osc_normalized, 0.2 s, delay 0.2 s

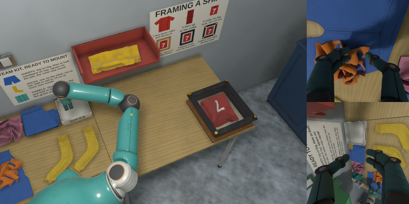R 543 -125 363, 47 2 -88, -88 -2 -47, 39, tips 0 -29 146, 12 27 146, -12 28 146. L 510 365 48, -1 0 -100, 100 -1 -1, 35, tips 0 26 145, 12 -26 146, -12 -26 146. Base. Camera -389 -173 1491, 53 -25 -81, -41 -91 1

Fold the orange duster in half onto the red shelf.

[0.000, 0.000, 0.000, 0.000, 0.000, 0.000, 0.38, 0.000, 0.000, 0.000, 0.000, 0.000, 0.000, 0.000, 0.000, 0.000, -0.003, -0.005, -0.064, -0.003, 0.006, 0.000, 0.44, 0.000, 0.000, 0.000, 0.000, 0.000, 0.000, 0.000, 0.000, 0.000, 0.000, 0.000, 0.000]
